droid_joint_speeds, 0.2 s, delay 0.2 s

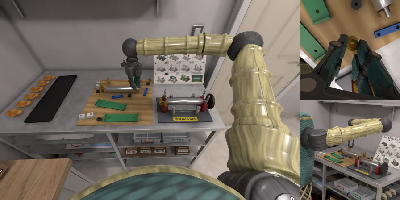R joints 106 42 76 106 -80 -84 41, 722 -133 1024, 1 0 -100, 37 -93 0, 20. Torso joints 648. Base. Head -19 45. Camera 127 -27 1498, 66 -23 -71, -32 -95 0

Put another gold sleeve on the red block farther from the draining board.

[0.19, 0.55, -0.04, 0.36, 0.04, -0.16, 0.24, 0.90, -0.002, 0.000, 0.000, 0.00, 0.00, 0.00]
